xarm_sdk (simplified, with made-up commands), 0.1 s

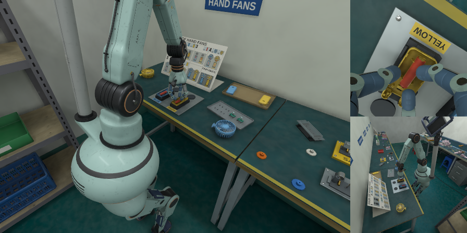R 324 58 64, -1 -8 -100, -1 100 -8, 25, tips 0 -19 147, 17 9 147, -20 12 146. Base. Camera -263 -483 572, 56 54 -63, 70 -72 0
arm.set_servo_cartesian([323.7, 58.2, 64.3, -175.6, -0.7, -179.6])
arm.set_gripper_position(150)
arm.move_thumb(0.0, -19.4, 146.6)
arm.move_index(16.6, 9.5, 147.1)
arm.move_middle(-20.1, 11.5, 146.4)
base.move(0.0, 0.0, 0.0)

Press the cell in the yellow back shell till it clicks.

arm.set_servo_cartesian([323.8, 58.7, 63.4, -178.6, -0.4, -179.5])
arm.set_gripper_position(95)
arm.move_thumb(0.0, -14.4, 146.6)
arm.move_index(11.6, 6.5, 146.1)
arm.move_middle(-16.0, 9.5, 146.4)
base.move(0.0, 0.1, 0.0)
